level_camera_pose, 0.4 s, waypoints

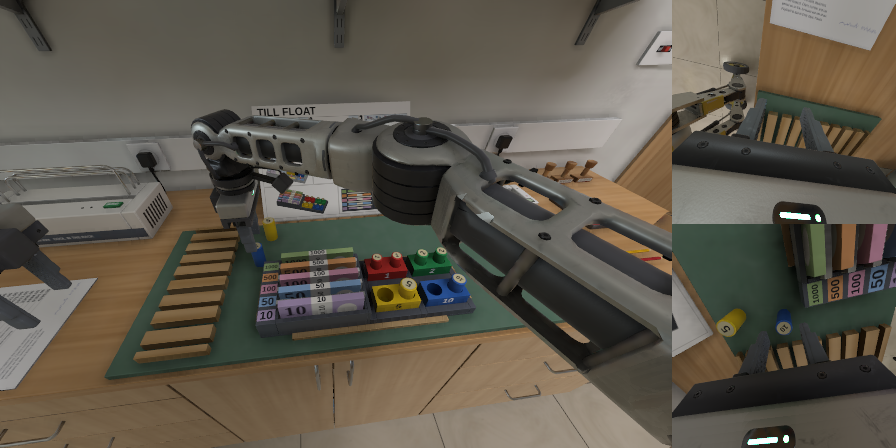R -170 341 359, 0 100 0, 12 0 -99, 43. L -399 290 183, 0 100 0, -12 0 99, 48. Base. Camera 436, 0 65 76, 100 0 0
R457585340500600500512500401043 L400573296500600500488500599048 B500500500

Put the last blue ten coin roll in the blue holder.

R457593340500600500512500401043
